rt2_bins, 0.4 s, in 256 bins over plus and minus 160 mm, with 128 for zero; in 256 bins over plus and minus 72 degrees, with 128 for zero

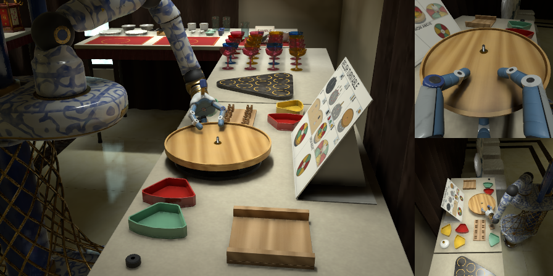R 467 127 60, 35 -84 -42, -87 -12 -48, 59, tips 0 -37 146, 32 18 146, -33 19 147. Base. Camera 682 -1132 574, -16 91 -39, 99 16 -2

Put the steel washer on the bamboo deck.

0 115 161 130 128 128 128 150 128 128 128 128 128 128 131 127 128 128 128 128
